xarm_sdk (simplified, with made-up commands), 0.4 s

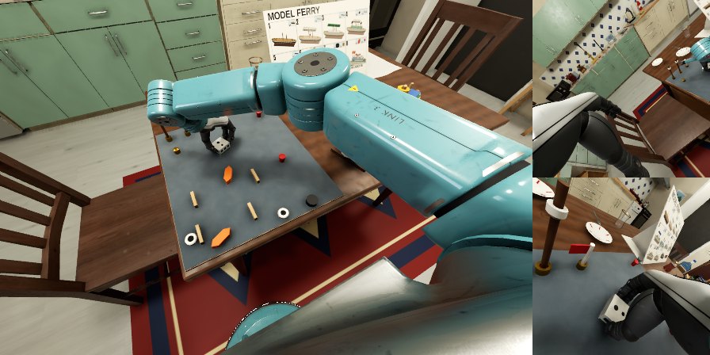R 644 -86 27, 0 0 -100, 45 -89 0, 39, tips 15 20 124, 24 74 125, 7 74 125. L 417 380 400, 0 0 -100, -100 0 0, 96, tips 15 12 123, 21 -106 124, 4 -106 125. Base. Head -26 54. Camera 203 -32 439, 52 -25 -81, -43 -90 0
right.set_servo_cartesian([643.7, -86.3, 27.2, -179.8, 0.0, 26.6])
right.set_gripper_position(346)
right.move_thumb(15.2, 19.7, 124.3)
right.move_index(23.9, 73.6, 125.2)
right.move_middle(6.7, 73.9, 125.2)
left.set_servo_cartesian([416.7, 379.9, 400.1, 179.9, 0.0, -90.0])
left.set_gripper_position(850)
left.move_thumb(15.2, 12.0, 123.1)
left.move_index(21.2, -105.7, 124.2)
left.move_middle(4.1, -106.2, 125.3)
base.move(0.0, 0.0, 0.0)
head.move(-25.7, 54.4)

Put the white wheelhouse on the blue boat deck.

right.set_servo_cartesian([643.5, -91.3, 31.7, -179.8, 0.0, 27.1])
right.set_gripper_position(213)
right.move_thumb(17.1, 38.9, 119.6)
right.move_index(22.9, 62.6, 123.2)
right.move_middle(5.7, 63.9, 122.2)
left.set_servo_cartesian([416.5, 379.8, 400.4, 180.0, 0.0, -90.0])
base.move(-0.1, -0.1, 0.0)
head.move(-25.6, 54.4)
